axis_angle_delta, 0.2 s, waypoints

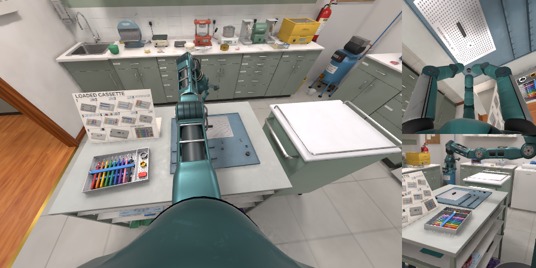R 718 35 216, 0 3 -100, -62 78 3, 17, tips 0 -20 150, 13 8 149, -13 8 149. Base. Camera 106 2 693, 63 2 -78, 3 -100 0

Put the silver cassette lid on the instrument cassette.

position: 0.6 -4.8 1.2; rotation: -1.00 -0.03 0.00 1.5; gripper: 3.6; thumb: 0.0 -0.6 0.2; index: 1.0 0.5 0.4; middle: -1.0 0.6 0.4
